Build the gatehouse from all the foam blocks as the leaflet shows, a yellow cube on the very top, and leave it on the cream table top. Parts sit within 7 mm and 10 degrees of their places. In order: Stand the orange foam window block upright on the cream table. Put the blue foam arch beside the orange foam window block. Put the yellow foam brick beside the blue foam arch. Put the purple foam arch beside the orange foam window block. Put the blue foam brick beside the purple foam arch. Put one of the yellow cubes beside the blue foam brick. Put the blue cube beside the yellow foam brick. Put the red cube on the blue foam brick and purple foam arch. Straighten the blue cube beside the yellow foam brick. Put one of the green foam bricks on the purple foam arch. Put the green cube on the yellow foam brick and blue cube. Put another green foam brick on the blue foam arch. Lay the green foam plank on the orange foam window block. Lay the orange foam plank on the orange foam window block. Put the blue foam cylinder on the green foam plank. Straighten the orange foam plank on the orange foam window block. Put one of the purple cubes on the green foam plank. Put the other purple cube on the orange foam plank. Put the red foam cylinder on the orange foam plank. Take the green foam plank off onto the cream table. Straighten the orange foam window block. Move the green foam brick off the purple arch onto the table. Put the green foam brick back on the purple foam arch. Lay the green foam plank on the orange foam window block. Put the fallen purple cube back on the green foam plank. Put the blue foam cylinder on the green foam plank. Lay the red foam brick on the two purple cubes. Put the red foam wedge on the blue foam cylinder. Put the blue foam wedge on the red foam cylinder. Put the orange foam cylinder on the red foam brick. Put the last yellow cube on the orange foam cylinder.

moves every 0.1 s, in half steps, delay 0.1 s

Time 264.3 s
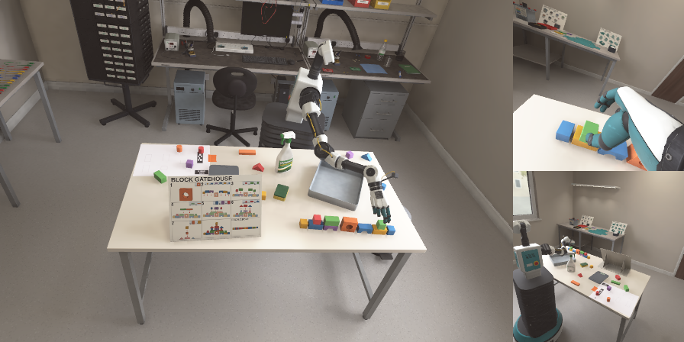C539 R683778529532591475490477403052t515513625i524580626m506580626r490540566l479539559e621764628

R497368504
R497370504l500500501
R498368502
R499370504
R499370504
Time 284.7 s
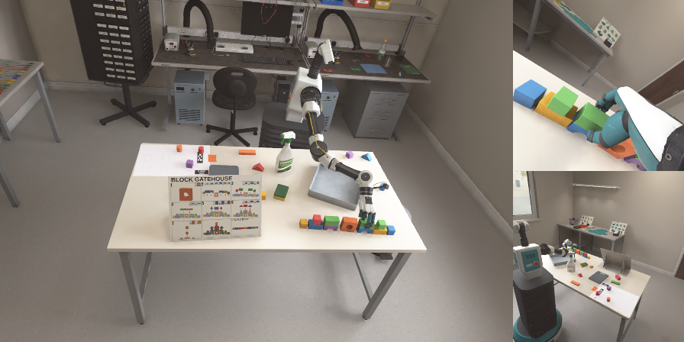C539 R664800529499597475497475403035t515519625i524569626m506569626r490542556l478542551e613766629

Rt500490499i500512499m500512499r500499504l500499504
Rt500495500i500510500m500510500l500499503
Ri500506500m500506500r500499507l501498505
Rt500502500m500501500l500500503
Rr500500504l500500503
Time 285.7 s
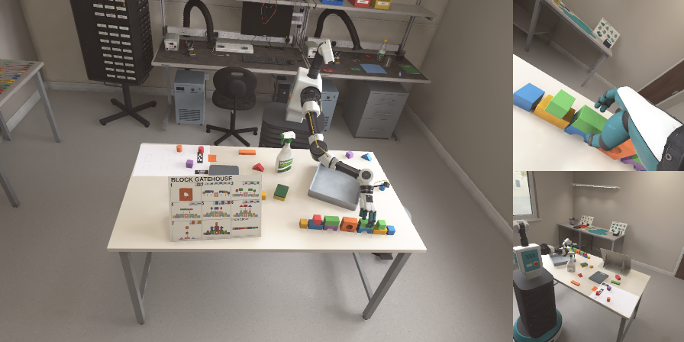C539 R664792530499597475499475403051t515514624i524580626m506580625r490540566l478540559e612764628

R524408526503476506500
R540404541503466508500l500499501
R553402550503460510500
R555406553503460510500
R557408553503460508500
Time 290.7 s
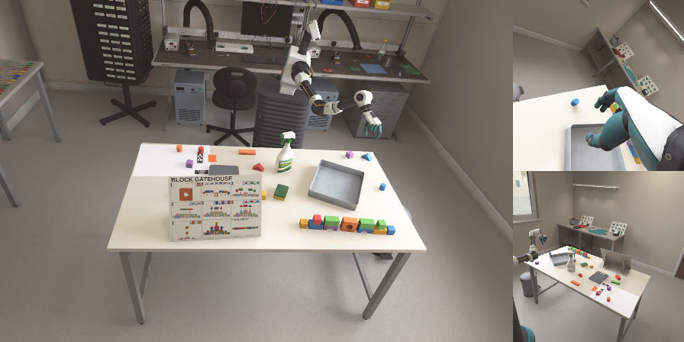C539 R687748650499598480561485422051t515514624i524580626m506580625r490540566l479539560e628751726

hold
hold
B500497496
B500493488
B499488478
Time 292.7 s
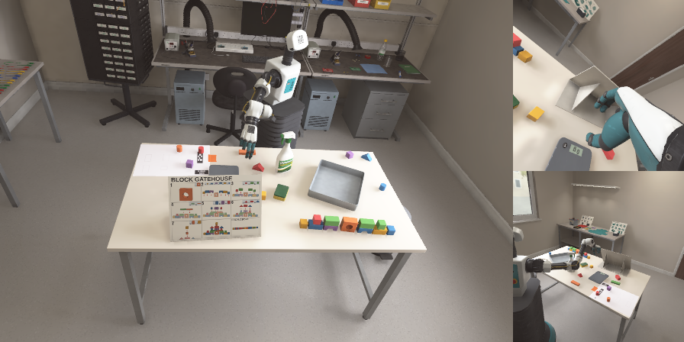C539 R489748590485598486490485402051t515514624i524580626m506580625r490540566l479539560e505751685

B494456422
B495459427
B496462433
B496465439
B497469446
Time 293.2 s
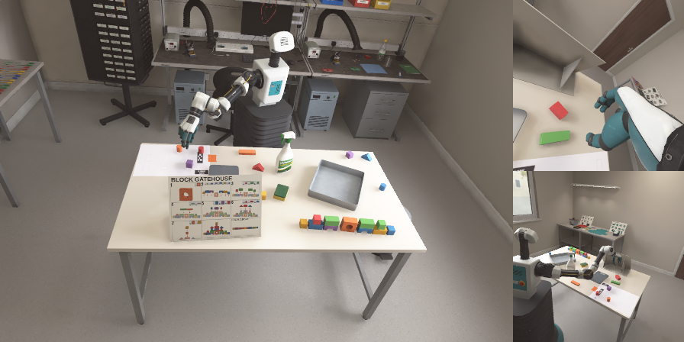C539 R422748605483598490466485407051t515514624i524580626m506580625r490540566l479539560e459751694

B497474453
B498478461
R505494504 B499483470
B500488479
B499493488
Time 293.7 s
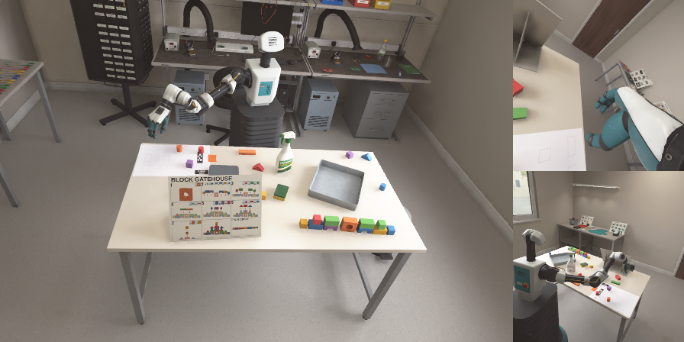C539 R393748617482598492456485412051t515514624i524580626m506580625r490540566l479539560e438751702

hold
hold
hold
hold
hold
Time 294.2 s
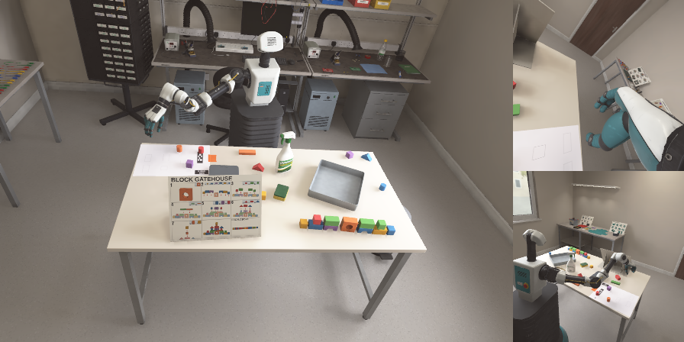C539 R392748618481598492455485412051t515514624i524580626m506580625r490540566l479539560e436751703

hold
hold
hold
R518516496502492501500
R537540486504482501500
R556564474506472500500
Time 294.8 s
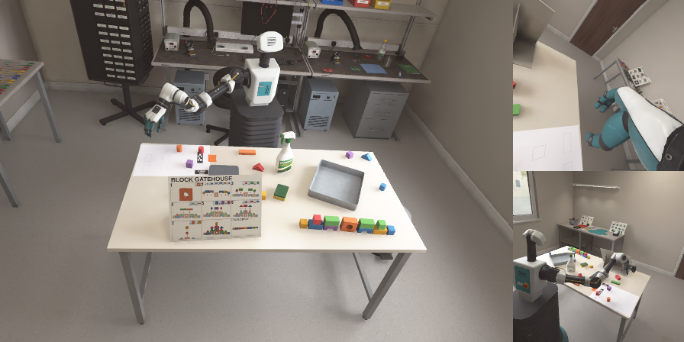C539 R394752616481598493460486410051t515514624i524580626m506580625r490540566l479539560e436753704

R567574469506468500500
R574582467508466501500
R576586466508464501500
R574584465506464500500
R574584465506464500500
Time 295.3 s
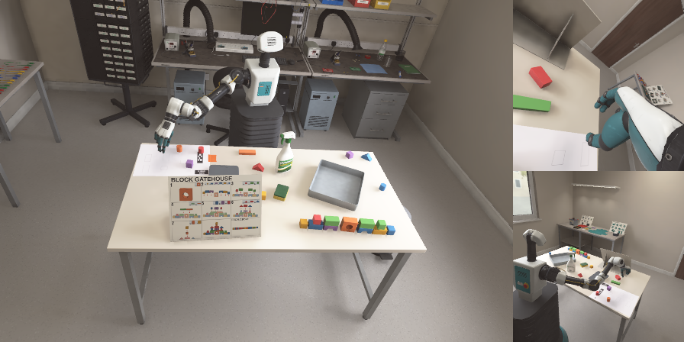C539 R409770609482598494483491402051t515514624i524580626m506580625r490540566l479539560e441762703

R574584467508464503500
R574584467508464503500
R572580466508464501500
R568574469506468500500
R556558475504474501500
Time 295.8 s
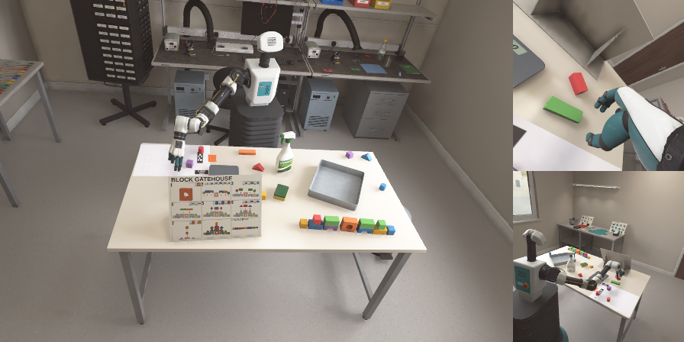C539 R428792599483598496515498401051t515514624i524580626m506580625r490540566l479539560e453767698

R541544485504480501500
R522520493
R511506500500496500500
hold
hold
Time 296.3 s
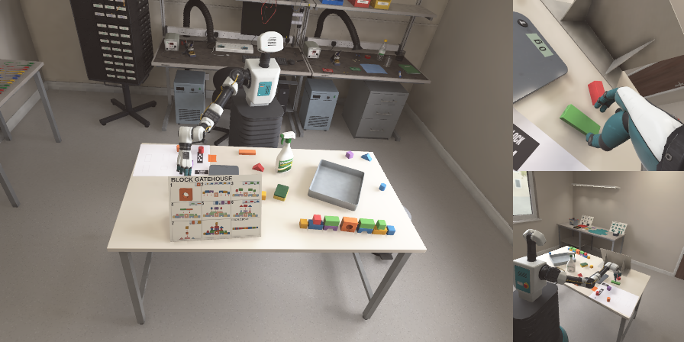C539 R433799596483598496524500403051t515514624i524580626m506580625r490540566l479539560e457768696

hold
hold
R501494503
R499494504
hold
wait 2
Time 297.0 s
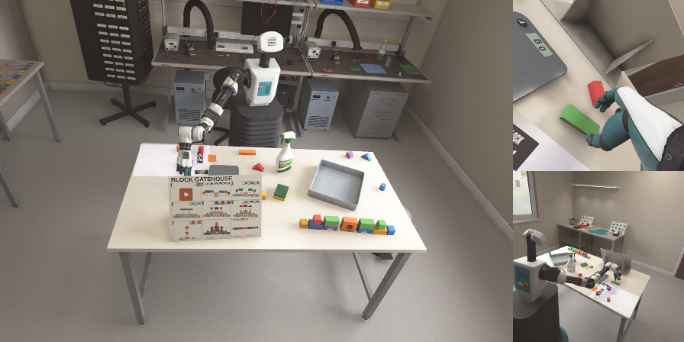C539 R433799597483598496524500403051t515514624i524580626m506580625r490540566l479539560e457768696

R501518504
R498540506
R500554506
R501546504
R502536505
R501526504
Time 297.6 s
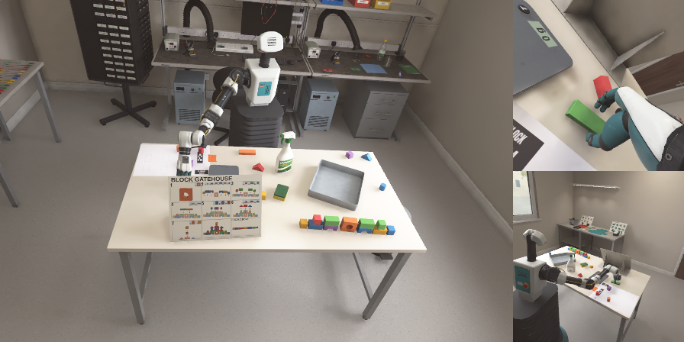C539 R432808597483598496524500403051t515514624i524580626m506580625r490540566l479539560e458771697

R501512503
hold
hold
Rt500505500i500495500m500495500
hold
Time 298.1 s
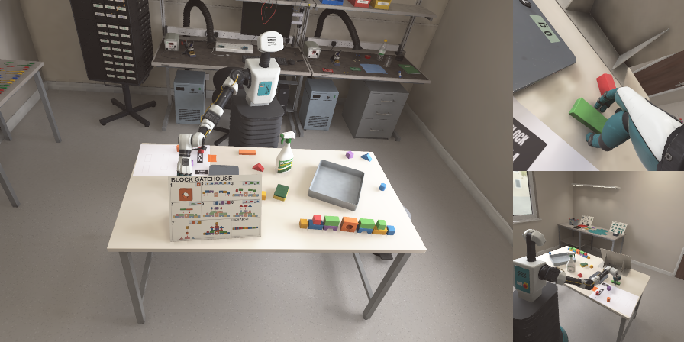C539 R432810597483598494524499403049t515515624i523578625m506579625r490540566l479539560e458771697

Rt500505500i500495500m500495500
Rt500504500i500495500m500495500
Rt500504500m500495500
Rt500504500i500495500m500495500
Rt500504500i501500500m500495500
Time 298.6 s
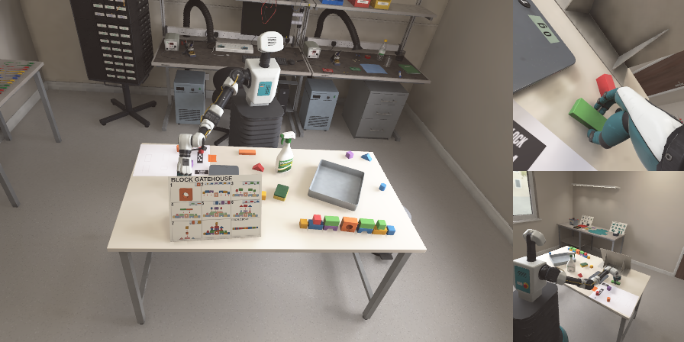C539 R432810596484598494524498403037t515522624i523577626m506570626r490540566l479539560e458771697

Rt500504500m500495500
Rt500502499i500498499m500498499l500500499
Rt500506498i500494499m500497498r500500498l500500498
Rt501510497i499492499m500495497r500500497l501500497
Rt501510498m500495498r500500497l501501497
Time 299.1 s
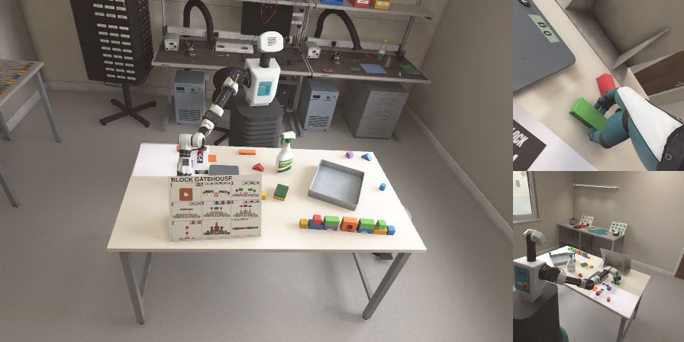C539 R432810596483598494524499403033t516525623i523575625m506570625r490540564l479539558e458771697

R502504507m500494498r500500497
R502490507t499508499i500497500m500492498r500500497l501501498
R500472506r500500497l500500498
R498444506502504501500r500500497l500500498
R496418505500508500500t499506499i500501500m500494498l500500498
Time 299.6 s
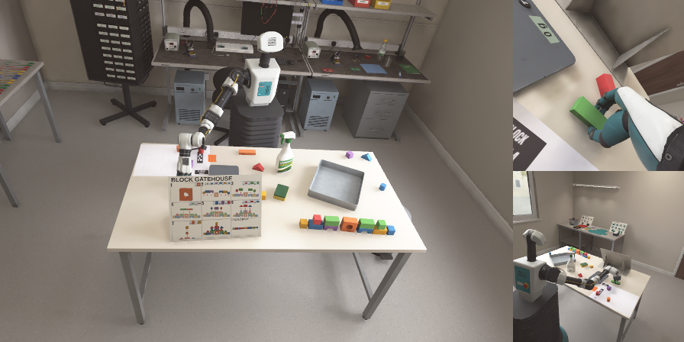C539 R432805597483598496523500403031t516524624i523572625m506570625r490540559l479540554e457770697

R488400509500514500500r500501497l500501498
R477390511502518501500l500501498
R470382513502522501500t498502500m500496499
R467382514500524500500r500501500l501500500
R467382516500524500500r500501501l500500501
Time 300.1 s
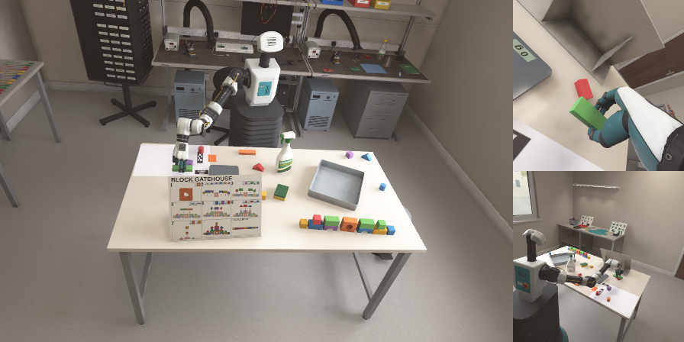C539 R426779599483599499507500400034t515523624i523573625m507569625r490541557l479541552e455762694

R467382516500522500500t500505499i500499500r500501502
R469384516502522501500
R469384514502522501500
R469382514502524501500t500505499m500495499l501500501
R469382514500524500500
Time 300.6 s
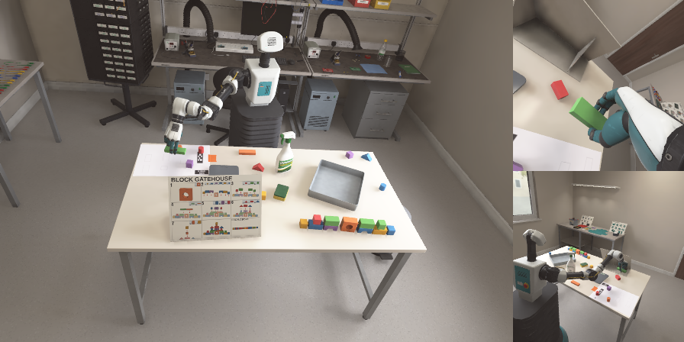C539 R418752602483599503488501401033t515523624i523572625m507570625r490542559l479541553e458745687

R469382516499522502500
R469388516499522502500t500506499i500499500
R474402514501518503500t500507499m499494498r499500499l500500499
R479420511502516501500t500509498i500498500m499493498r499500498l500500498
R490450509i500498500r500501497
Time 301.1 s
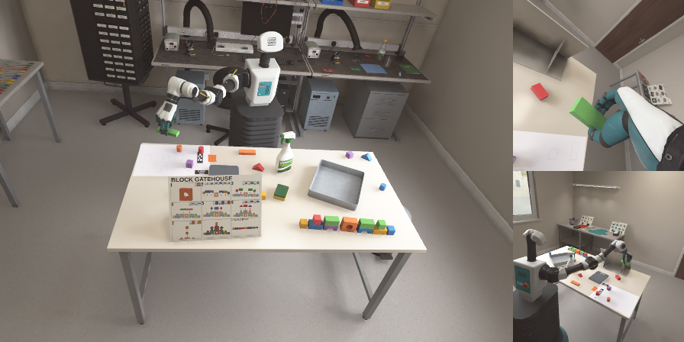C539 R411730604484599507472502404031t515524624i523571625m506569626r490542558l478541552e463717684

R497476508499504502500t500511498i500497500m500492498r500501498l500501498
Rt500508499i500498500m500493498
Rt500506499i500499500m500494498
hold
hold
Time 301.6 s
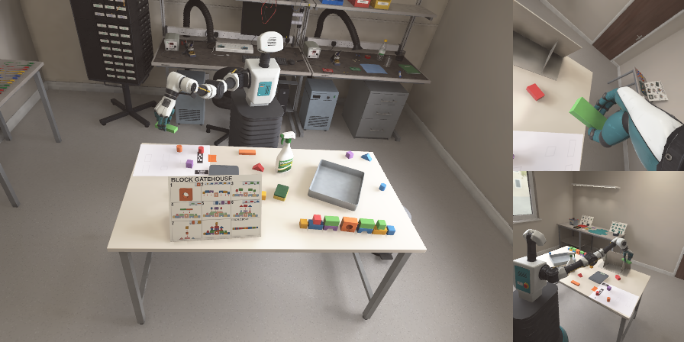C539 R410728604483598506472502404032t515524624i523571625m506569626r490543556l478542551e463713685

hold
B503502505
B509505514
B515508524
B521512534
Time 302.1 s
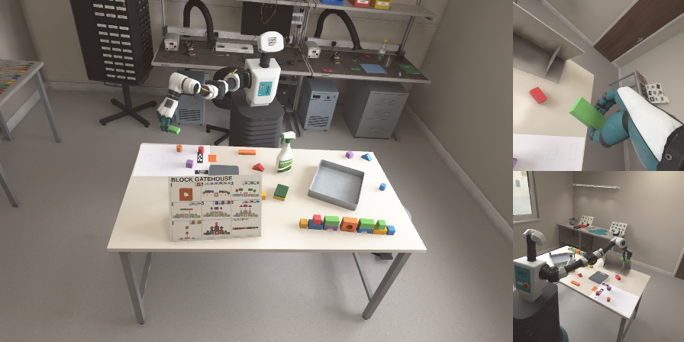C539 R419728598483598505475501403032t515524624i523571625m506569626r490543556l478542551e470713680

B527516543
B532520551
B536522558
B540525565
B543527570
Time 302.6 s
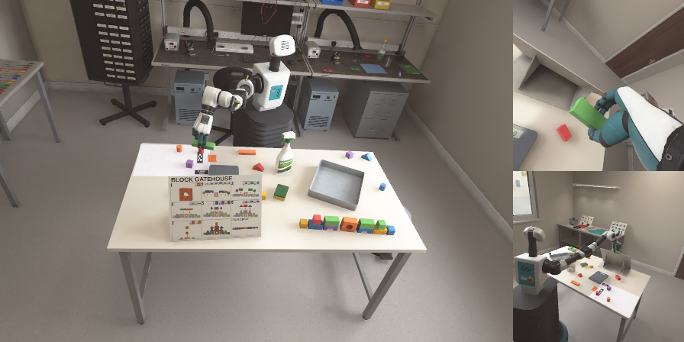C539 R480728563482598502497502400032t515524624i523571625m506569626r490543556l478542551e506713657

B545529574
B546529576
B547530577
B546530576
B545529574
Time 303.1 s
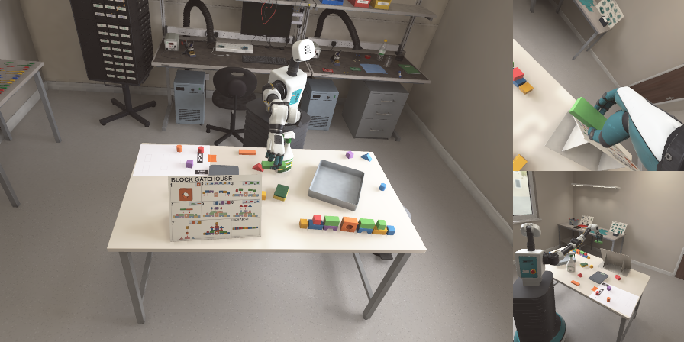C539 R565728539482598497524502403032t515524624i523571625m506569626r490543556l478542551e564713637

B543527571
R496496508499500498500 B541526567
B537523562
B533520554
B528517546
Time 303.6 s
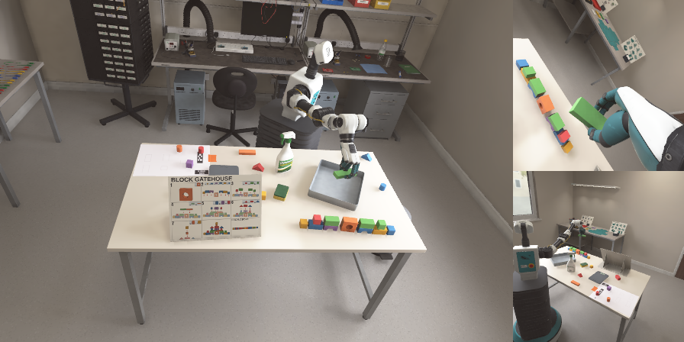C539 R637728538484598493545501411032t515524624i523571625m506569626r490543556l478542551e616713633

B523514536
B517510528
Rt499507498 B511506518
hold
hold
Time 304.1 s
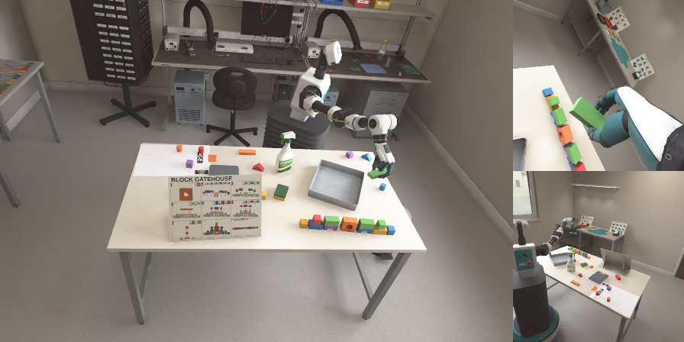C539 R660728541484598492552501414032t515524624i523571625m506569626r490543556l478542551e635713635

R494498507
hold
hold
hold
hold
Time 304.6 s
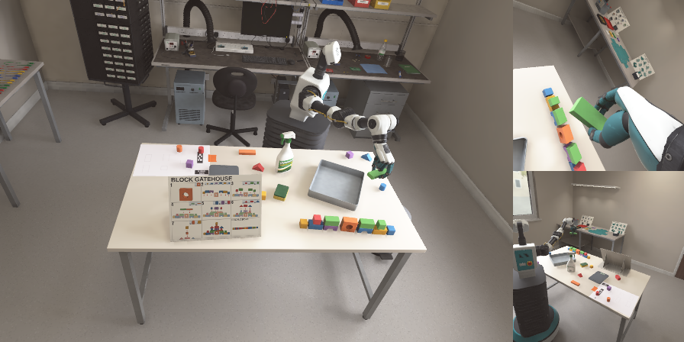C539 R659728541484598492551501414032t515524624i523571625m506569626r490543556l478542551e635714635

hold
hold
R486520502500506500500
R475548497500514500500
R459578491500522500500
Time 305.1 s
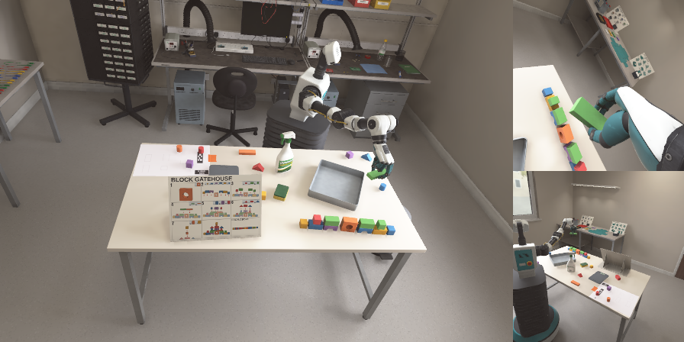C539 R656734541484598493547501411032t515524624i523571625m506569626r490543556l478542551e635720633

R451590486500526500500
R445598484500528500500
R444600485500528500500
R444600485497528499500
R445600484497530499500
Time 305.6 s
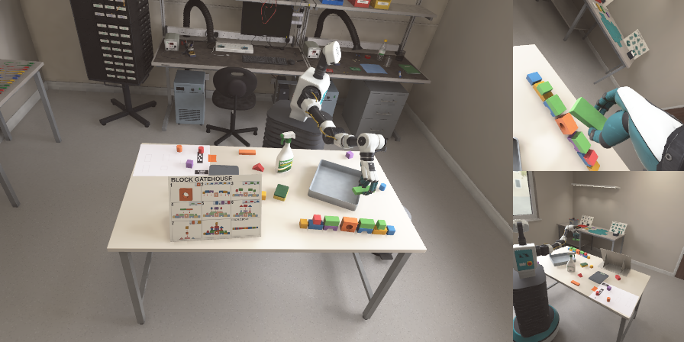C539 R645756536483598496528501404032t515524624i523571625m506569626r490543556l478542551e625743630

R447600483500530500500
R448598485500530500500
R448594485500528500500
R451588488499524498500
R459570489500520500500
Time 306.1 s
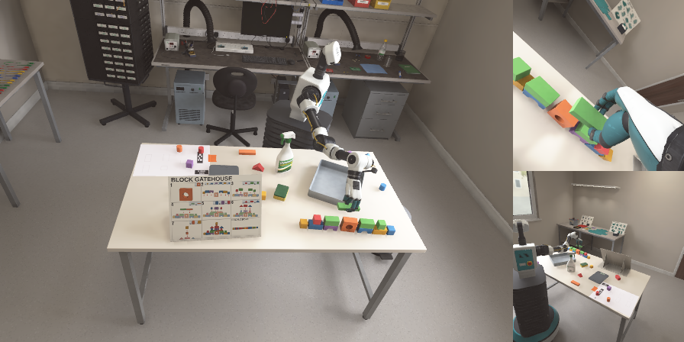C539 R633780532483599500504501400032t515524624i523571625m506569626r490543556l478542551e616755630

R469552494498516501500
R484526498
R493510505
hold
hold
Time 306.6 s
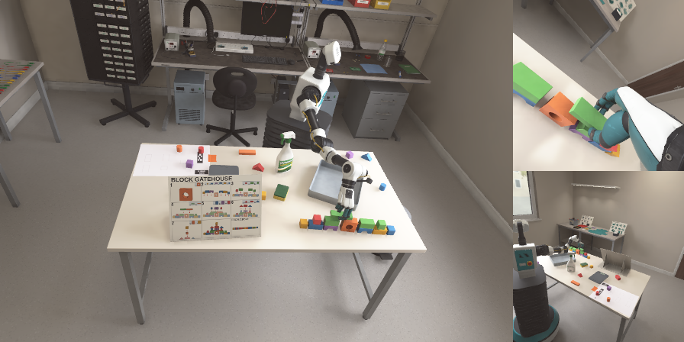C539 R629787531482598500497500400032t515524624i523571625m506569626r490543556l478542551e615757631

hold
hold
hold
R500496504
R500496506
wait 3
R495508504499498498500
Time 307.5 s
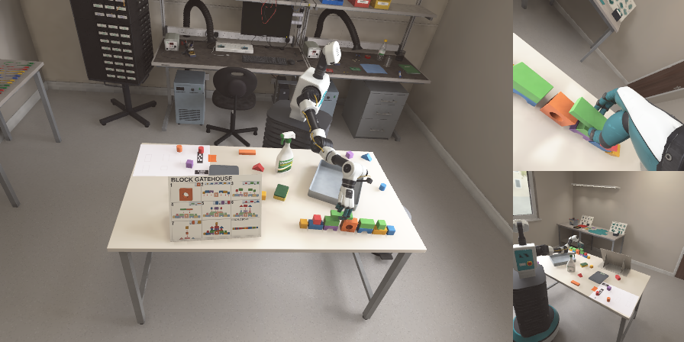C539 R629787531482598500498500400032t515524624i523571625m506569626r490543556l478542551e615757631

R493522505499494498500
R493526505
R495518504
hold
R498500505
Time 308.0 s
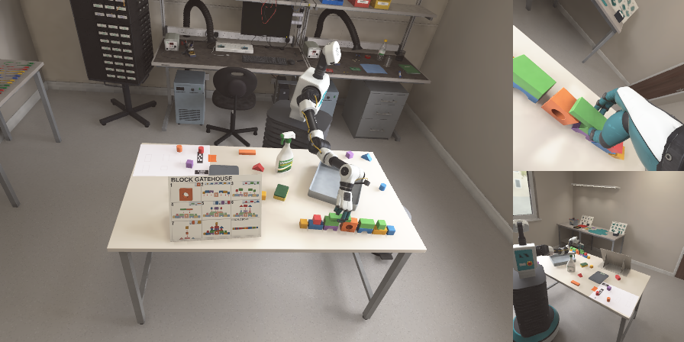C539 R628792531483599500500500400032t515524624i523571625m506569626r490543556l478542551e612760631

hold
R498496505
hold
Rt500503500m500497499
Rt500501500i500500501m500499500
Rt500498500i500502500m500502500
Rt500496500i500505500m500504500
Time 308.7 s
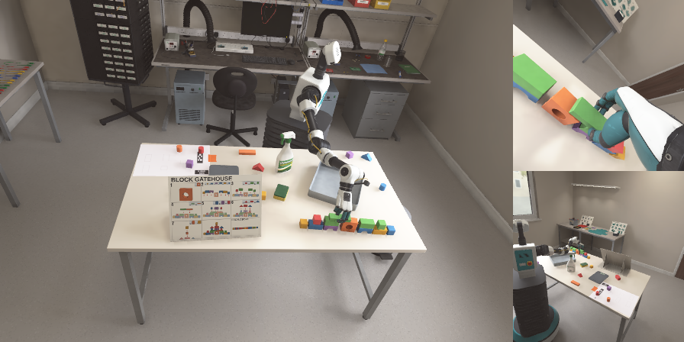C539 R628793531483599500500500400035t515522624i523572625m506571626r490543556l478542551e612760631

Rt500491500i500509500m500511500r500499502l500499501
Ri500506500r500498503l500500503
Rt500495500m500506500r500497505l500499503
Ri500501500r500499506l501498506
hold
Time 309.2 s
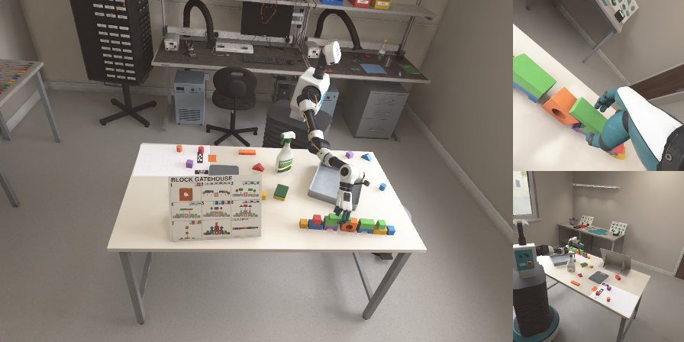C539 R628793531483599500500500400051t515514624i523579625m506580626r490540562l478540555e612760631

Rr500501503l500500503
R498488505r500500502l500500502
R498474505
R500452504499498498500
R500432504501494497500r500500501
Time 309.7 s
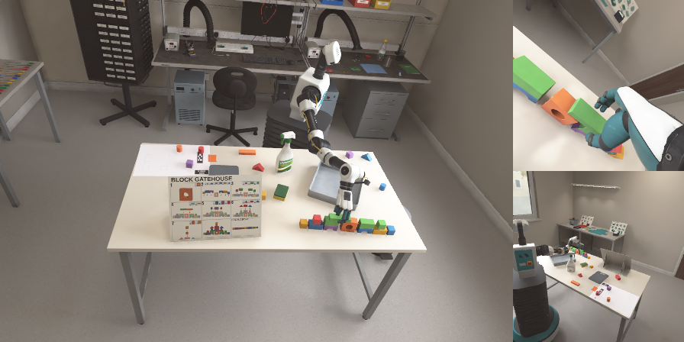C539 R629788531484599500501500400051t515514624i523580625m506580626r490541565l478539559e612759631

R500410506501486497500
R502394510503476497500
R505384513502470495500
R506380515503468492500
R508380514503468492500
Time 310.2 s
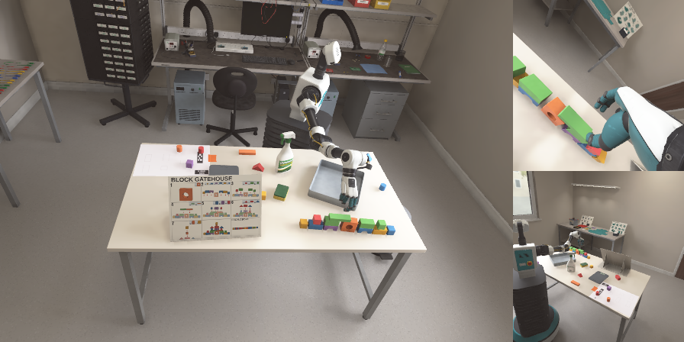C539 R630763532488599499522501402051t515514624i523580625m506580626r490541566l478539559e612748628

R508382514502468495500
R510390513502470495500
R507406512502476495500
R505434511501482497500
R501466508
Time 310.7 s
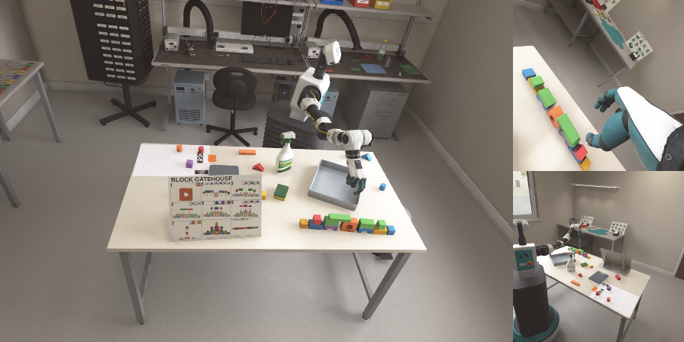C539 R632742534492600498540502409051t515514624i523580625m506580626r490541566l478539559e619728627

R498488505500498500500
hold
hold
R499496507
B498504495
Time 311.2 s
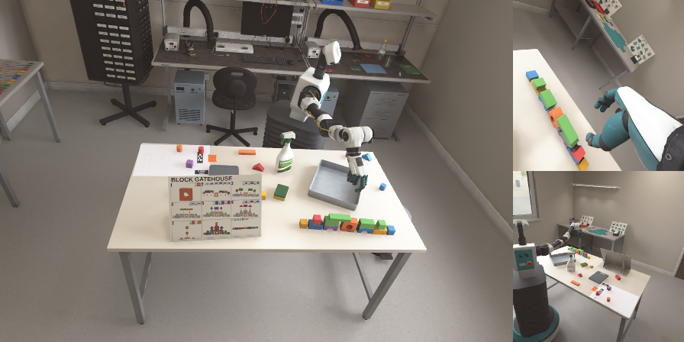C539 R632741534492600499541502409051t515514624i523580625m506580626r490541566l478539559e619726627

B495512487
B491521476
B487530467
B484537458
B481545449
